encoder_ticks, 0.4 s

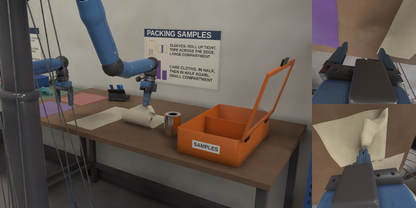R joints 0 18 74 0 -107 90, 488 -217 97, -26 0 -97, -97 0 26, 2. L joints -5 -25 119 0 -94 5, 279 199 93, 0 0 -100, 0 -100 0, 94. Torso joints 831. Base. Camera -868 -1178 560, 80 53 -27, 55 -83 0
2050,2252,2887,2046,835,3071,2,1995,1765,3402,2048,977,2101,94,831,0,0,2048

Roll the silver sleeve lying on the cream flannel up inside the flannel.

2050,2269,2843,2046,862,3071,25,1995,1765,3403,2048,977,2101,94,831,0,0,2048
